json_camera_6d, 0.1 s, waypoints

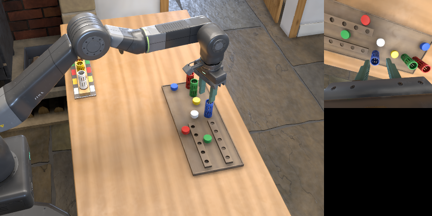R 152 -46 1367, -1 70 71, -59 -58 57, 41. Base. Camera 1040, 0 -71 -71
{"arm": {"position": [0.152, -0.046, 1.367], "rotation": [-0.809, 0.412, -0.419, -0.587, -0.578, 0.567], "gripper": 0.041}, "base": [0.000, 0.000, 0.000]}

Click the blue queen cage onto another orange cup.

{"arm": {"position": [0.164, -0.039, 1.368], "rotation": [-0.810, 0.410, -0.419, -0.587, -0.579, 0.566], "gripper": 0.041}, "base": [0.000, 0.000, 0.000]}
